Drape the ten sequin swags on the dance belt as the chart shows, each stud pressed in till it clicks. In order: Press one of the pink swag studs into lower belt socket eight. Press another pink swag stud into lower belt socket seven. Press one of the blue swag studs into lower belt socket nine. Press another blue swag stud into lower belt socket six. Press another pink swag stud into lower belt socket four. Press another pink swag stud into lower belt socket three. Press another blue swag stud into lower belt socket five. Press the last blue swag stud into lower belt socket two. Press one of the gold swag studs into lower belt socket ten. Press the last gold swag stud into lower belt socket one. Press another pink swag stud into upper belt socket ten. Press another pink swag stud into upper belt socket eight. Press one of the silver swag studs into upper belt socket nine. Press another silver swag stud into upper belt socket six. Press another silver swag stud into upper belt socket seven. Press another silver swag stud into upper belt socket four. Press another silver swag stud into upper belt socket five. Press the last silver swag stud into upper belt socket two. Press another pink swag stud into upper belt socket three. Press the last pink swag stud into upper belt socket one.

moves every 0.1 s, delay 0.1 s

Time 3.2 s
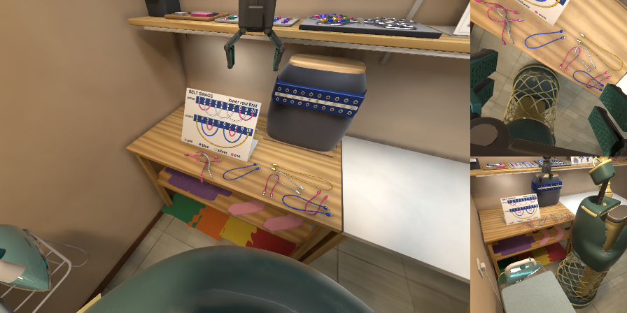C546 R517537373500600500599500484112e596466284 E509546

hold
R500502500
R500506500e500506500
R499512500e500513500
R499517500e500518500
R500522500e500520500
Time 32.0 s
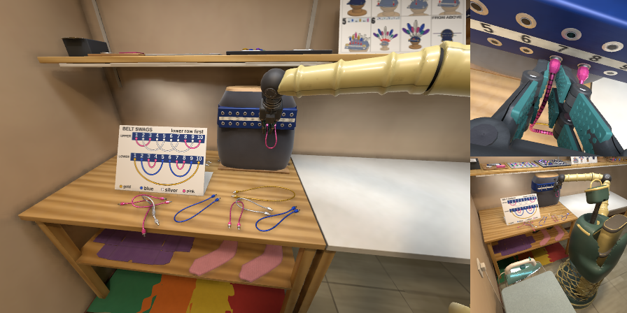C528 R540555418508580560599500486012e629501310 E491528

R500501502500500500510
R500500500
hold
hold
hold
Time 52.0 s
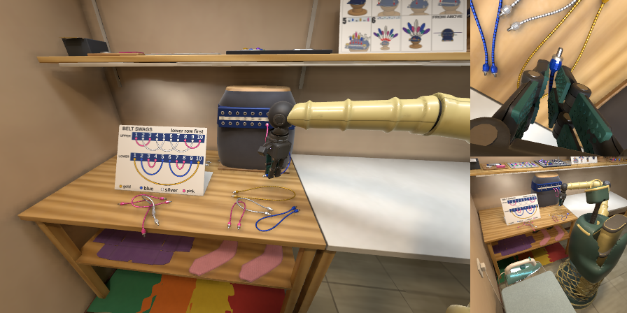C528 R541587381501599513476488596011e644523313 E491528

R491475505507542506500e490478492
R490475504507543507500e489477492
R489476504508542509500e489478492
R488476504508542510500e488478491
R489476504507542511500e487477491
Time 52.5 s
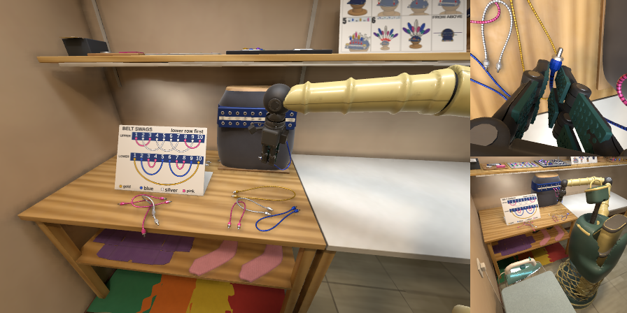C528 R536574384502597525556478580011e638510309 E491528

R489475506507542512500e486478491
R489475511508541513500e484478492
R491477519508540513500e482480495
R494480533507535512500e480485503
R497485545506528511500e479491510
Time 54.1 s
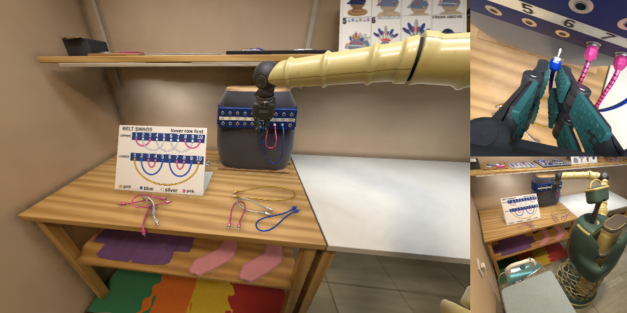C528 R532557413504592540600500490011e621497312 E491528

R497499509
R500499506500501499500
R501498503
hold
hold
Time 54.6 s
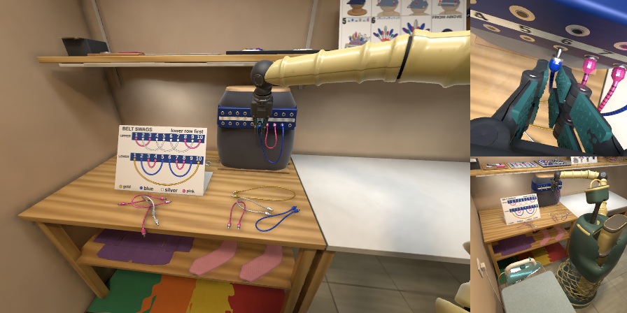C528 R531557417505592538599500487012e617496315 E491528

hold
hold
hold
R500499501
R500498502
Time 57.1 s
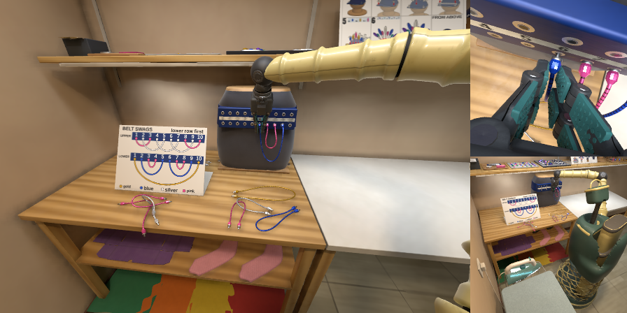C528 R531554418505592538599499487012e616496315 E491528

R500500505
hold
hold
hold
R500500502501500501510
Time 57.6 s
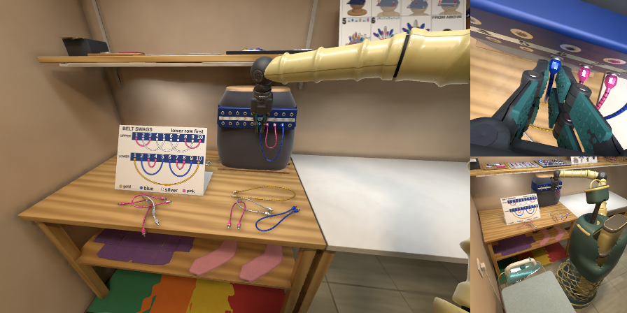C528 R531554419506592538599499487012e616497316 E491528

R500500501
hold
R499500498
hold
hold
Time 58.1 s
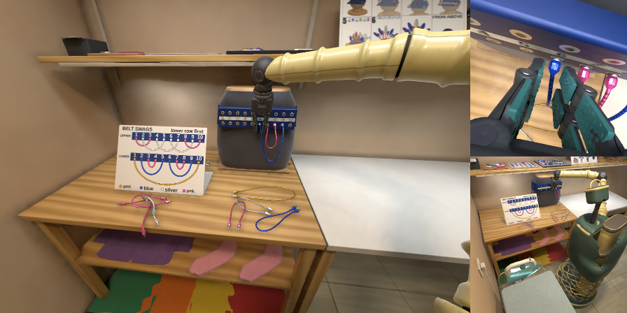C528 R532554419505592539599500487022e617497315 E491528

hold
hold
hold
hold
hold
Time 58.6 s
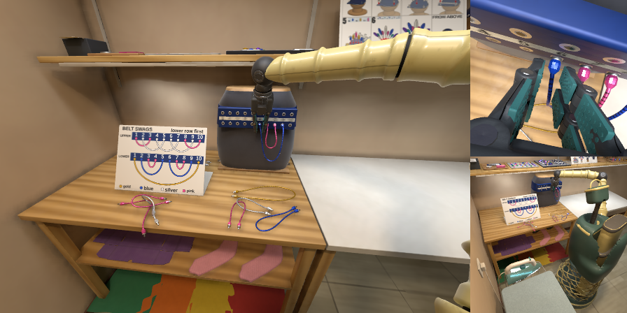C528 R532554419505592539599500487022e617497315 E491528

hold
hold
R499499499
R499493495502500499500
R498486488504498499500
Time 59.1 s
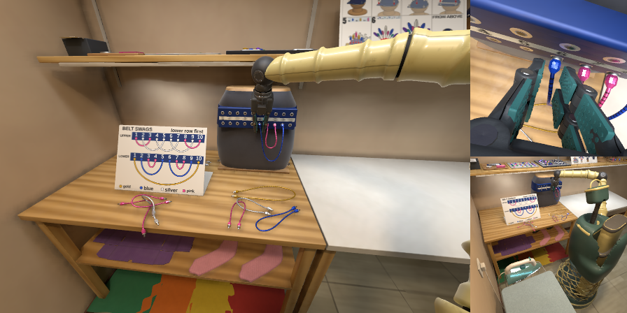C528 R531554418505592539599500487022e617497315 E491528

R493481478505489496500
R489483471504478493510e515498486
R487492473502469490500e518507493
R487504477500463488500e516512500
R485509480499460488500e515515503
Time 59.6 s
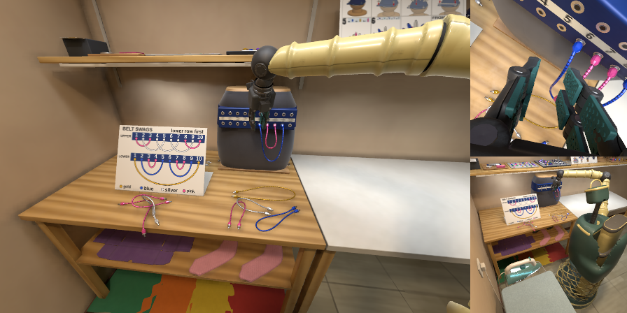C528 R526547406500589546596488525032e622495308 E491528

R484509480500460488500e514515504
R485509479502460489500e514515504
R485509478503460489500e514515504
R485508479504460489500e512516504
R485508480505460489500e511516505
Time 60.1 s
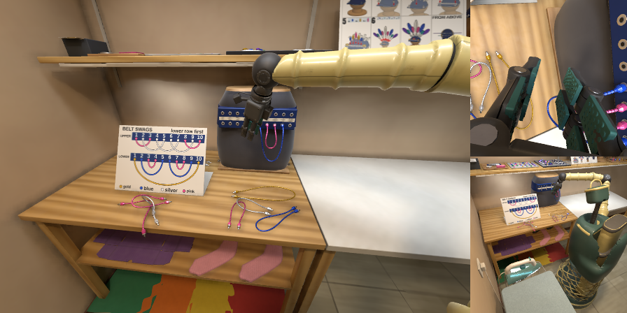C528 R518552394485589544547467582032e630503310 E491528

R485510481507460489500e511516505
R485512483509460489500e510516506
R483515486511461490500e509517507
R483518491514462490500e508518508
R482523497517463489500e506518510
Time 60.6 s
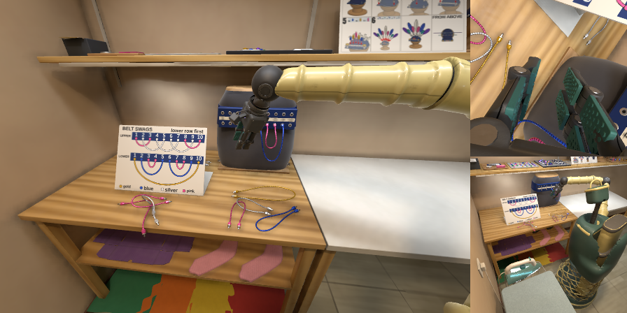C528 R509559385472586543472450582032e635511313 E491528

R481527502520464489500e504518512
R480534511524466489500e501518514
R480540519527468489500e498520517
R480544527528473489500e493520521
R480546532529478489500e490521524
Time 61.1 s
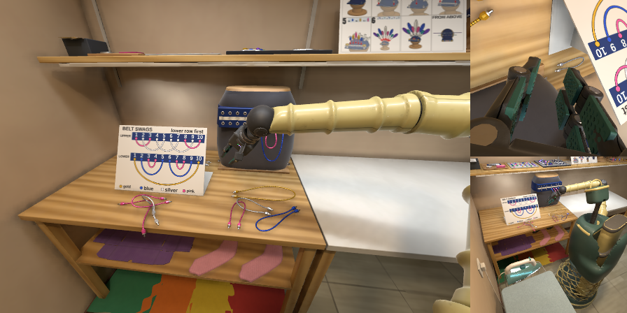C528 R499577391459572556423440521032e636521320 E491528

R481546532529482489500e486525527
R482544531528484489500e485530529
R482540532526487490500e483533530
R480536533523489490500e480533530
R480528532518493492500
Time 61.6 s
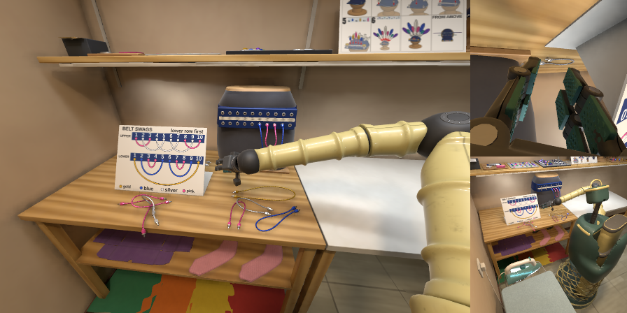C528 R488600409452549572413462468032e628534335 E491528

R481518530513497494500
R482510528508499496500
R481505528505500498500
R481504529504501498500
R481504529503502498500e473503514
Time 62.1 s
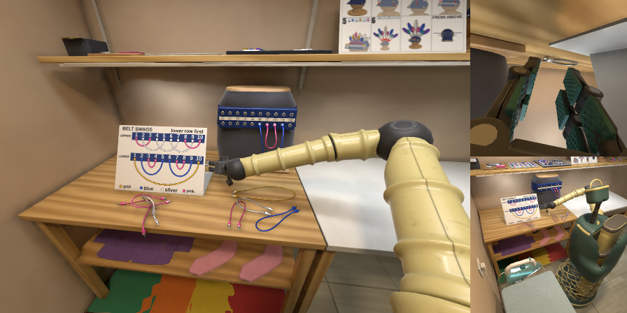C528 R478608425452540578412477458032e614542347 E491528

R481503529503502498500e473506514
R481503529503502498500
R483502526503501498500
R486502520502501499500
R492501513501501500500
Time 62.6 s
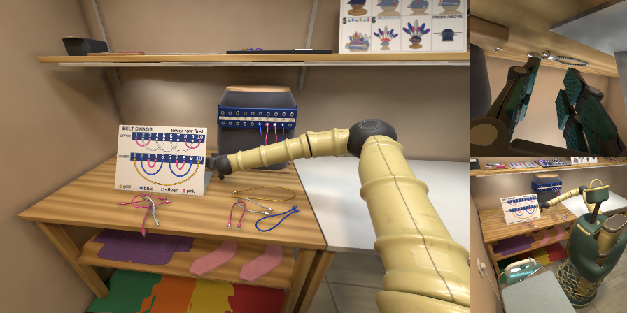C528 R468610440455538581411484458032e600544354 E491528

R497500506501501500500
hold
hold
R499500500500500500503
R498502504502498497500
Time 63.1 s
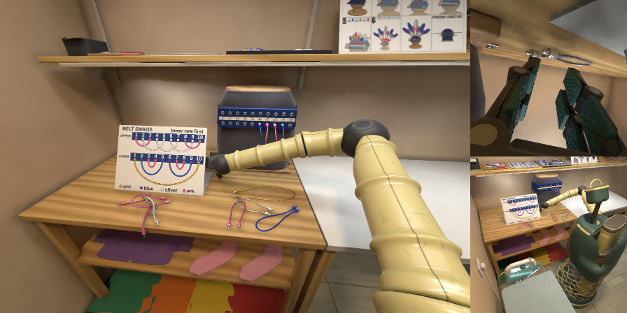C528 R467610442456538582410484459032e596544355 E491528

R496505508504497493500
R493507510505496492500
R492508510505496492500
R495508509503498494500
R496506506
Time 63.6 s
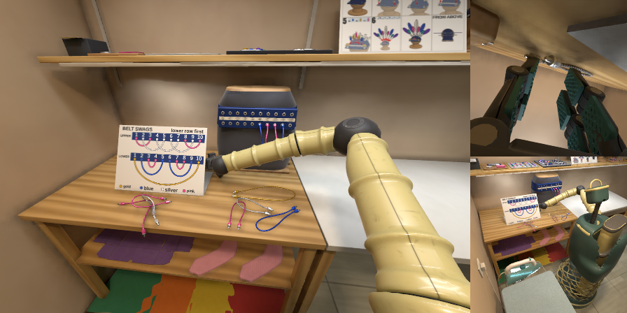C528 R464614447456537582412499453035e590543357 E491528

hold
hold
R500500500500499500465
R500500500e503503500
Re502502500
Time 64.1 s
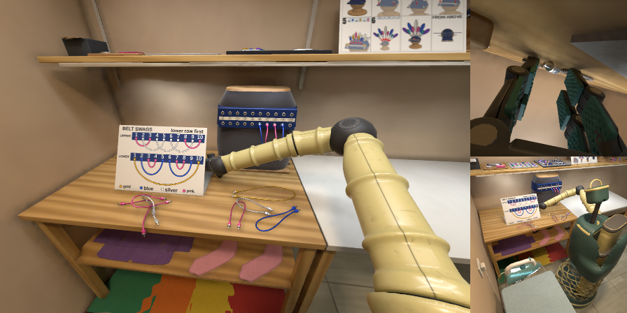C528 R463615448456538581412500452030e589543357 E491528

hold
hold
hold
hold
hold
R502495495498502503500
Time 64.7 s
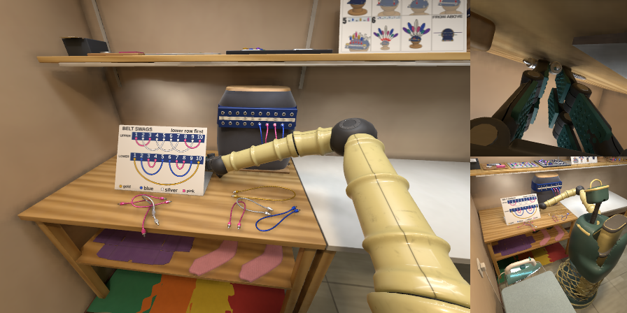C528 R463615448455538581412500452012e589544357 E491528

R505490489496504507500
R508487485496505509500
R510489481495504509500e522503494
R515492477495502506500e526502492
R518494472496500504500
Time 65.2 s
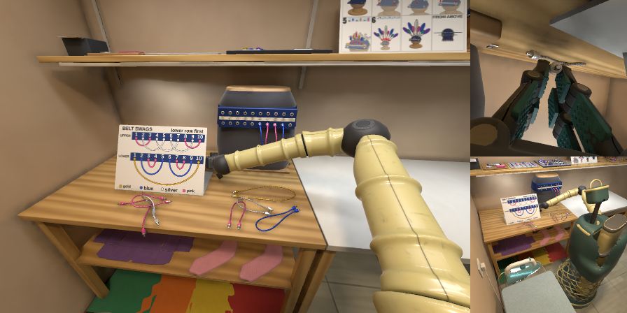C528 R468610440456538581410484459012e596544355 E491528

R520495470497499504500
R521496469497499503500
R521496469497499502500
R520496469497499502500e529498485
R518497468496500501500e526499486
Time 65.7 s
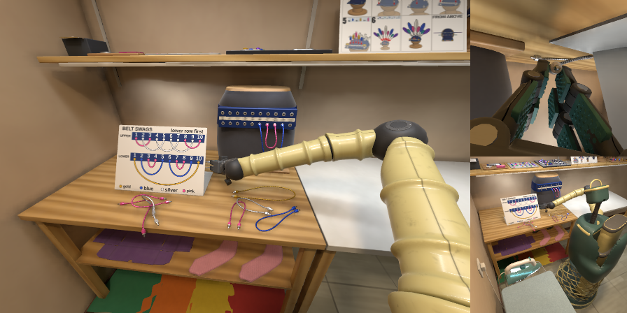C528 R479607423453540579412477459012e613543348 E491528

R516498466497501500500e521496487
R512499461498503498500
R509500457498506496500
R504503455498508494500e488482499
R500505453498510492500e476480505
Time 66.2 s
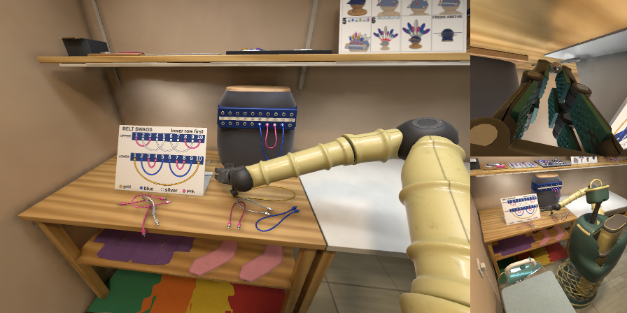C528 R486607402459544580409477465012e622539342 E491528

R496505452499511491500e465478510
R493504451498511491500e456475511
R490505452497512491500e447476513
R488506453496512491500e441477513
R485506454495512492500e435480511
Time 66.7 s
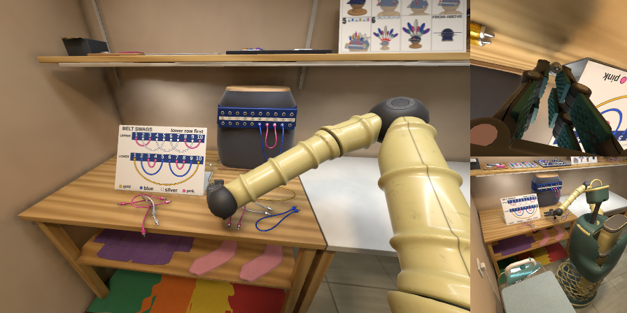C528 R483609376482552583402490485012e603528346 E491528

R484506456495512492500e436484510
R487507464496509494500e447491507
R491507474498506496500e462498506
R496508482499503498500
R498508488499501499515
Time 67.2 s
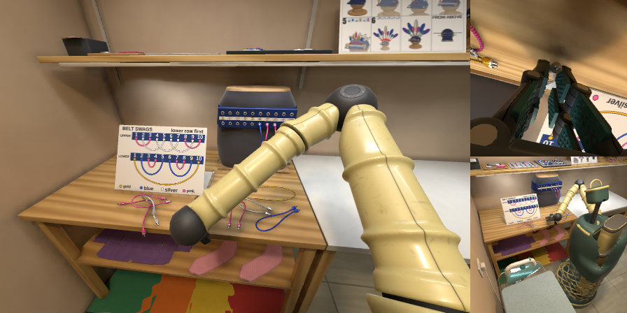C528 R477612357501558581400499501012e575522351 E491528

R499505494
R500502498
hold
hold
hold
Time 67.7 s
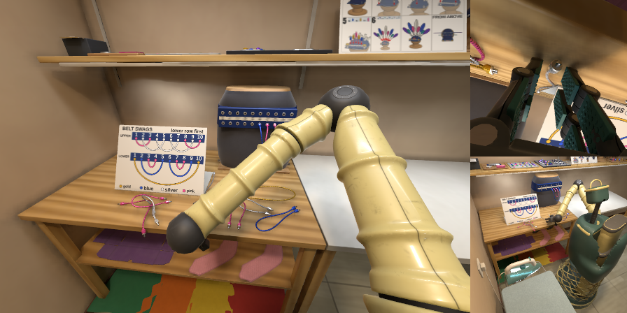C528 R477614355501559581400500502027e571522352 E491528

R499493495
R500485489498500500500
R512481486488501501500e535495492
R527482488477503503500e566500487
R540490495468505504500e580492473
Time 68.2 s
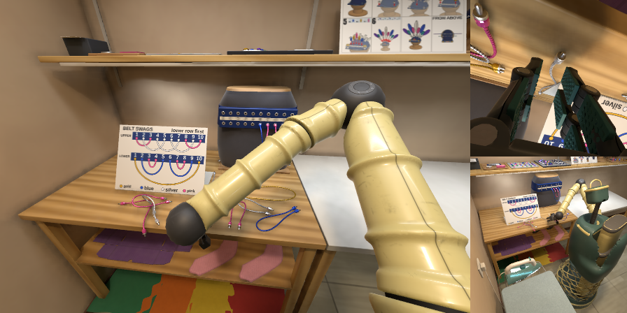C528 R481608350502568573400499503027e578520350 E491528

R543499501462505504500e579484461
R544502504460506504500e573495464
R544501504461506503500e564519478
R535501504469505502500e547529491
R523501503479503501500
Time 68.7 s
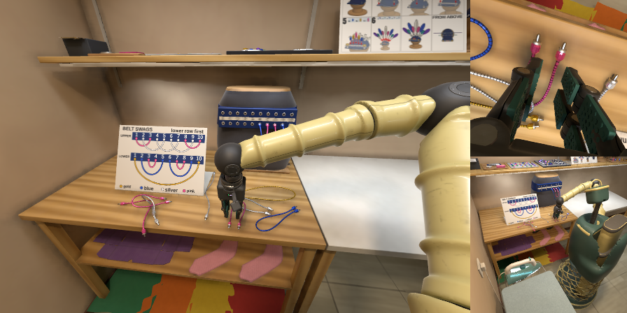C528 R504607350500599514401498514027e617519334 E491528

R511501501489502500500
hold
R501501500499500499500
R500500500
R500500500500500500497
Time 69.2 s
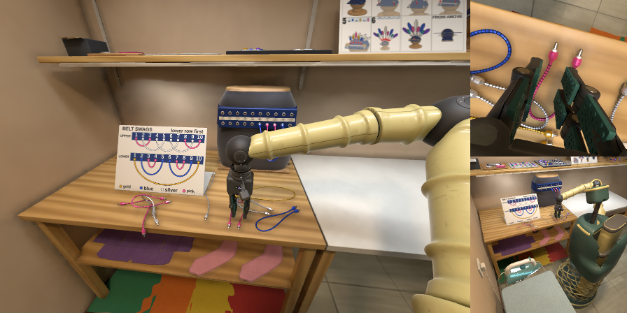C528 R508608351500600500401500516027e624526333 E491528

R500505500500500500500
R501511500
R500517499500499500500
R500520499500499500500
R500517500
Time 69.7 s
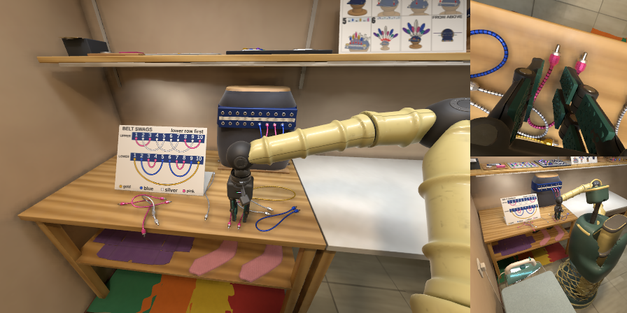C528 R508614351500600500401500516024e624527334 E491528

R500511499e499507504
R500505499
hold
hold
R500500500500500500476
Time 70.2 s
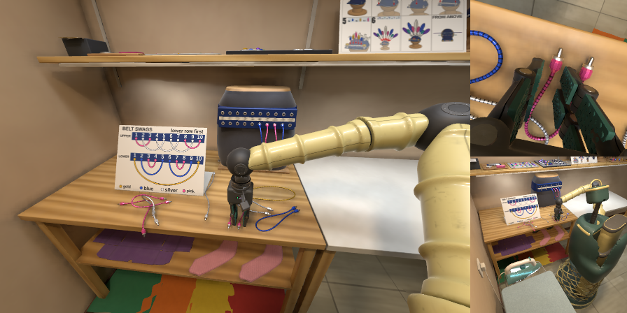C528 R509618351500600500401500516024e623530336 E491528

R500500500
hold
hold
hold
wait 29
R500491500500502500500
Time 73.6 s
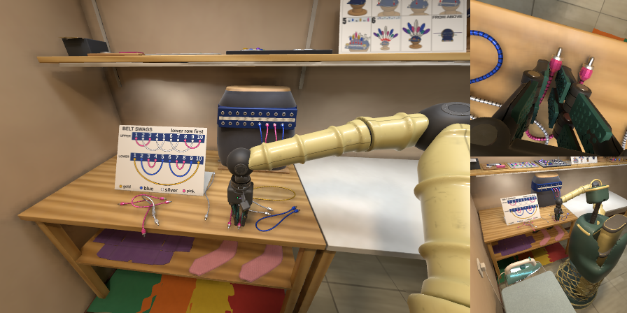C528 R509618351500600500401500516011e623530336 E491528

R500481500500505500500
R499470500501508499500
R499464500501511499500e501483489
R499461500501514500500e502483488
R500459501502518500500e501479485
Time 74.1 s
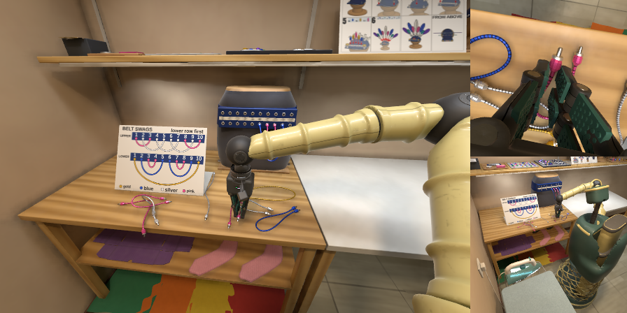C528 R509606351500600501404500527011e624523332 E491528

R499452502503527500500e499472481
R498445502504535500500e497467477
R498441502504540501500e495463474
R498441503504542502500e493462471
R498442504505542503500e492464470
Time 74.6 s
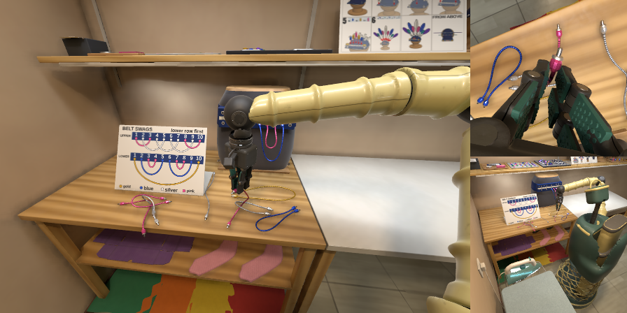C528 R508578352501600506433496574011e623507320 E491528

R498444504505543503500e491465469
R499455504507543504500e491468470
R499468505508542505500e491472472
R500483507510542506500e491475473
R500496509512542508500e491477474
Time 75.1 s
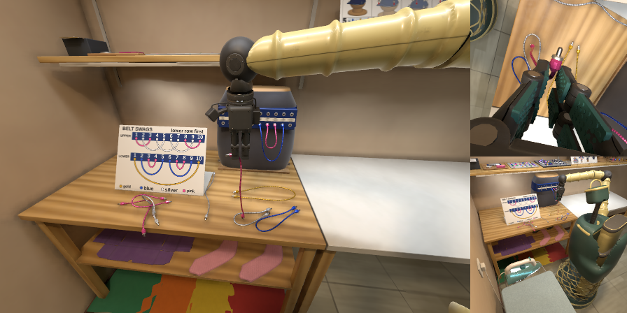C528 R508552354502599516509484598011e619489304 E491528

R500507510513540509500e491480476
R501512512513539511500e490481478
R502513517513540513500e488482481
R503511522512539514500e488487488
R503506532510539516500e498505511
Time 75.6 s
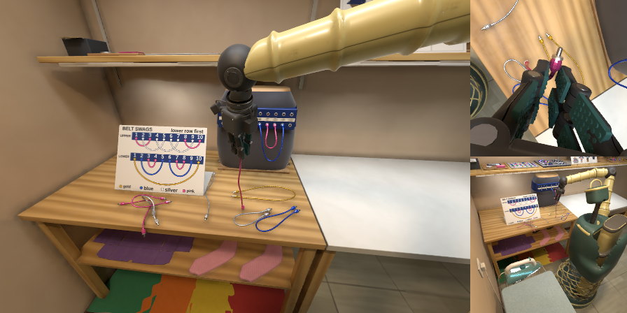C528 R508554361504593536578474557011e613478292 E491528

R504501543508538517500e504517527
R507499555505532515500e497514526
R506498560504525512500e489508521
R505499562503515507500e487508523
R506503562502506503500e487511526
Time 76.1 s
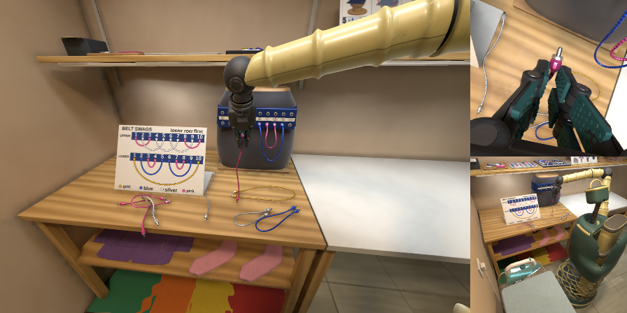C528 R511555386505590544600497494011e610482301 E491528

R506506554501502501500e489512524
R504505542e491510520
R501504530e493508515
R501504522
R501503512
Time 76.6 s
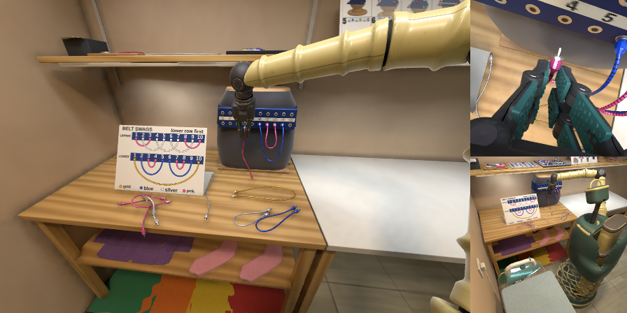C528 R514557412506589544599500488011e604488314 E491528

hold
hold
hold
hold
R500500500
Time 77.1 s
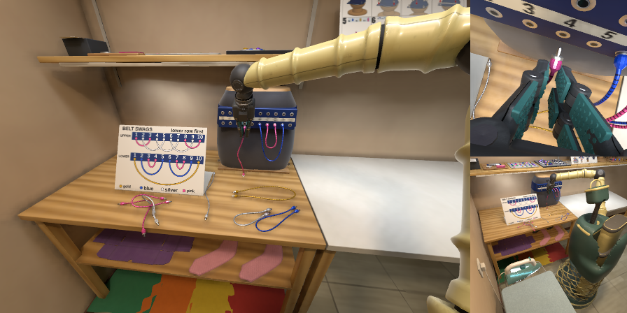C528 R515558415506589545599499488011e603489315 E491528

R500500500
hold
hold
hold
R499498503500501501507
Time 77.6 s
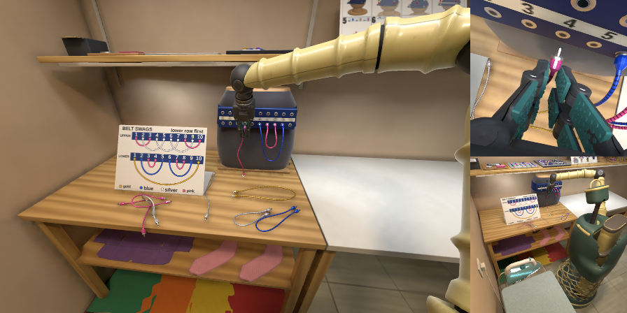C528 R515558416506589545599499488011e603489315 E491528

R498496507500502501500
R499497508
R499499506
R500500503501500500500
hold
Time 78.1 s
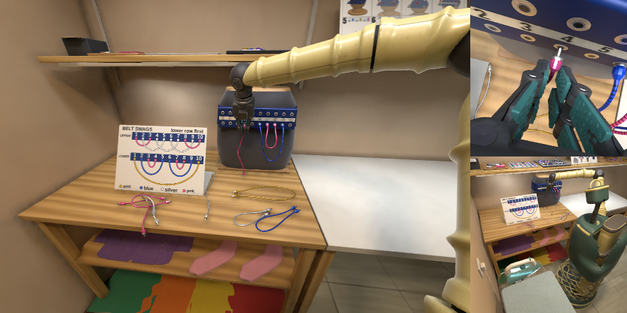C528 R514557419506589545599500487012e602489316 E491528

R500499500
hold
hold
hold
R500498501
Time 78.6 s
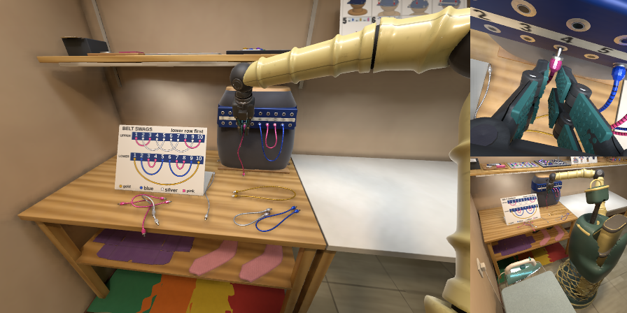C528 R514557419506589545599500487012e602489316 E491528

hold
R500496501
R500494500
R500493500
R500494501
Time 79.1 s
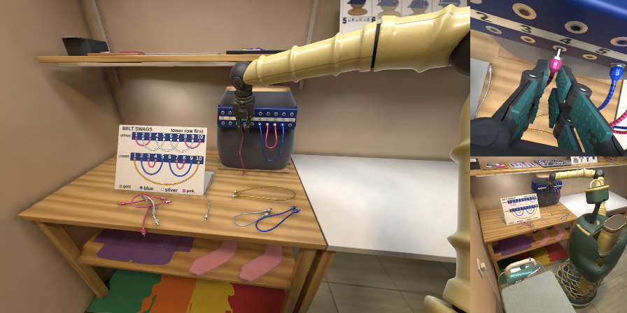C528 R514556418506589545599500487012e602489316 E491528

R500496501
hold
R500499501500500500490
hold
hold
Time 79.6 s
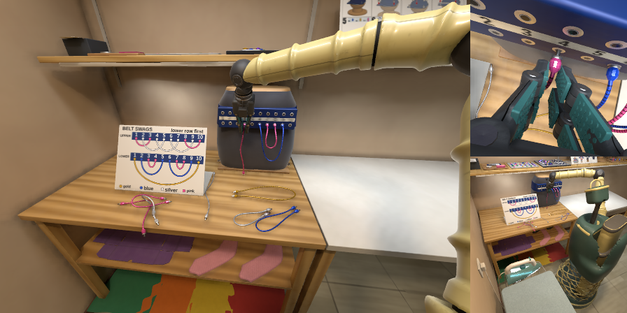C528 R514554419506589545599500487012e602488316 E491528

hold
hold
hold
hold
hold
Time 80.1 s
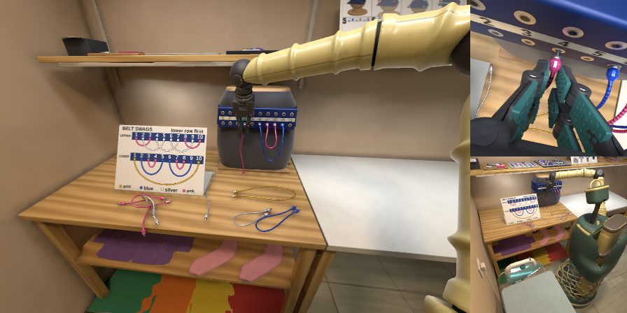C528 R514554419506589545599500487012e602488316 E491528

R500500502502500500500
R500501503503500500500
R500501504
R500500506
R500500507
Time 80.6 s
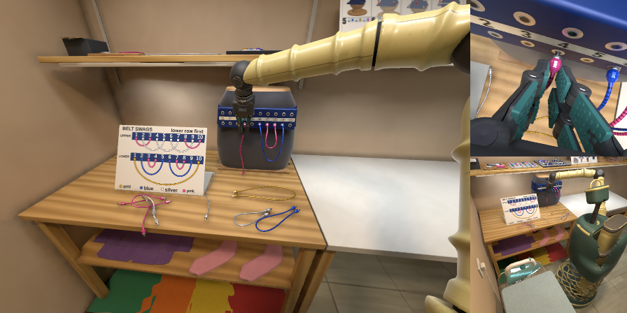C528 R514555419506588547599501487012e602488315 E491528

R501501507e500503505
R500501505e500503504
Re499502502
hold
hold
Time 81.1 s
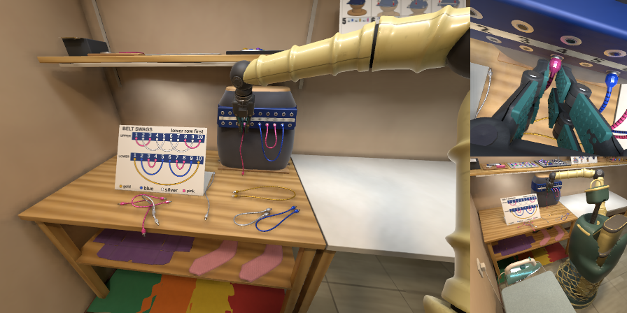C528 R515555421506588546599501487012e601489317 E491528

R500501503501500500510
R500500502
R500500500500500500500
hold
R499499498
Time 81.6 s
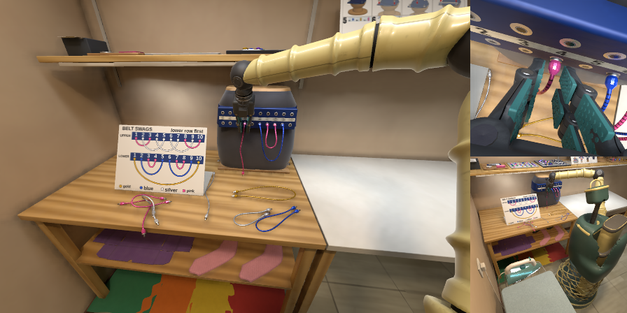C528 R515555421506588547599501487022e601489316 E491528

hold
hold
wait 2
R499493494
R499486488500498499508
R498483477500489494500e507494489
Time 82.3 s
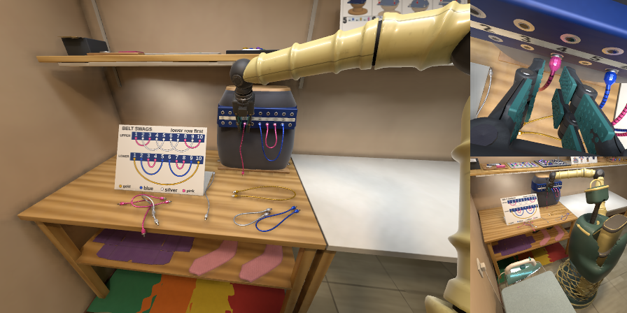C528 R514553419506588547599500487022e602488315 E491528

R497486470500479488500e511495488
R496497471500470483500e512499491
R497508474499465480500e512503496
R497514476499463478500e512505498
R497514476499463478500e511505498
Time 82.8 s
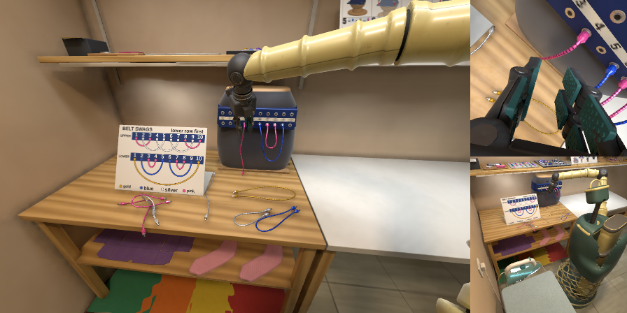C528 R513551404506587550589473536030e608487310 E491528

R497513476499463478500e510505498
R497514476499463478500e509504498
R498516478500464477500e508504500
R498518482500465476500e506504501
R498522486501465476500e503504502
